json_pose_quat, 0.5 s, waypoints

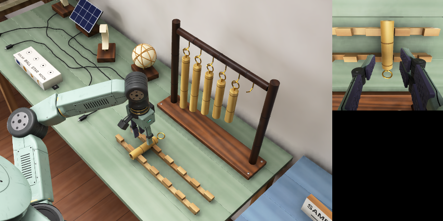R 693 19 92, 7 -1 -100, 22 98 0, 45. Camera 35 -533 1141, 56 39 -73, 58 -82 0
{"arm": {"position": [0.693, 0.019, 0.092], "rotation": [0.037, 0.109, 0.993, -0.002], "gripper": 0.045}}

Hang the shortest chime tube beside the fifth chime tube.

{"arm": {"position": [0.688, 0.020, 0.027], "rotation": [0.000, 0.109, 0.994, 0.003], "gripper": 0.038}}
